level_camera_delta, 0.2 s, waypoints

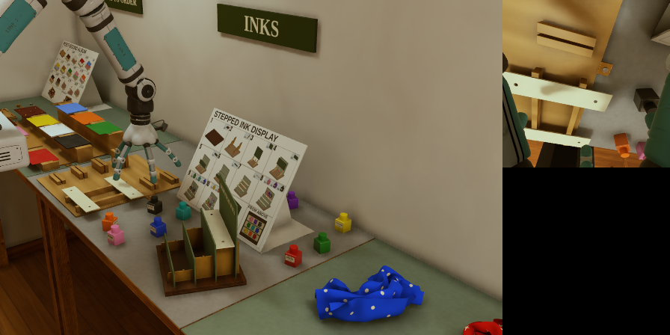R -339 667 1582, -6 100 -5, -2 -5 -100, 158, tips 0 -119 127, 111 -36 130, 53 73 146, -55 76 145, -85 -28 146. Base. Camera 1617, 0 38 92, 100 0 0

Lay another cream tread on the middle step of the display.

R485523542498528499499t500500500i501499499m499500500r500500499l500501500 B500500500
